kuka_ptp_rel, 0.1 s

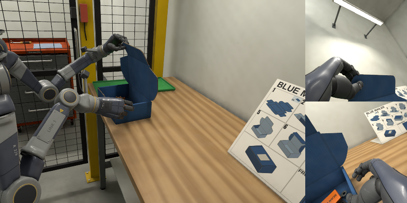R joints 67 20 -98 124 -25 -65 108, 504 -106 933, 68 52 -51, 66 -75 11, 38, tips 16 19 125, 24 72 125, 6 72 125, -10 40 66, -21 39 60. L joints 19 44 -8 73 113 -61 -54, 612 113 1130, 33 -93 -16, -32 5 -95, 0, tips 21 -43 123, 23 -61 127, 5 -48 122, -10 -41 58, -21 -40 52. Torso joints 510. Base. Camera 159 -851 1321, 50 77 -40, 85 -52 6

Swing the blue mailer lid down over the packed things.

R: PTP_REL {A1 -0.08, A2 0.01, A3 0.11, A4 -0.04, A5 0.05, A6 0.01, A7 -0.02}
R: GRIP(42.0)
R: SET_thumb({thumb_x -1.3, thumb_y 0.5, thumb_z -0.8})
L: PTP_REL {A1 -0.96, A2 -0.16, A3 1.40, A4 -3.12, A5 3.04, A6 -4.07, A7 -5.43}
L: SET_thumb({thumb_x -1.7, thumb_y 1.5, thumb_z 0.9})
L: SET_index({index_x -0.3, index_y 2.1, index_z -1.7})
